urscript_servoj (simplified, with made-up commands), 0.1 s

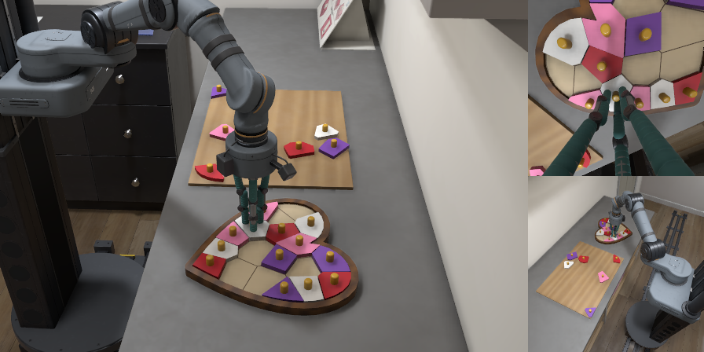R joints 1 40 59 70 -16 60 115, 569 -309 838, 0 0 -100, 14 -99 0, 19. Torso joints 755. Base. Camera 671 -1296 1622, -7 83 -56, 100 8 0
servoj([0.0206, 0.6957, 1.0225, 1.2269, -0.2778, 1.0453, 1.9993])
rq_move(217)
set_torso([0.755])
set_base([0.000, 0.000, 0.0000])

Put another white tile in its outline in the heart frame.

rq_move(201)
